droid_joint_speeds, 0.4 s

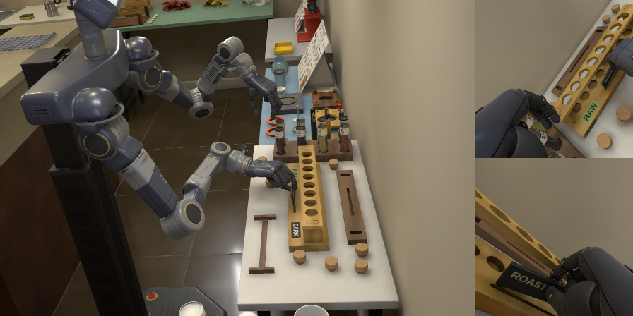R joints 4 34 -80 84 -40 -93 83, 524 -9 60, 53 -26 -80, 80 -17 58, 0, tips 18 54 119, 22 69 126, 5 33 84, -10 40 66, -21 39 59. L joints 51 51 -46 114 54 -102 4, 463 219 219, 0 0 -100, -90 43 0, 48, tips 15 -15 124, 23 -78 125, 6 -78 125, -10 -40 66, -21 -39 60. Torso joints 592. Base. Camera 553 -1297 929, -11 86 -50, 99 7 -11

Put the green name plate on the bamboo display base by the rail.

[0.00, -0.02, -0.01, -0.01, -0.02, 0.00, 0.02, 0.99, 0.000, 0.000, 0.000, 0.000, 0.000, 0.000, 0.000, 0.000, 0.000, 0.000, 0.000, 0.000, 0.000, 0.000, 0.000, 0.00, 0.00, 0.00, 0.00, 0.00, 0.00, 0.00, 0.49, 0.000, 0.000, 0.000, 0.000, 0.000, 0.000, 0.000, 0.000, 0.000, 0.000, 0.000, 0.000, 0.000, 0.000, 0.000, 0.000, 0.000, 0.000, 0.000]
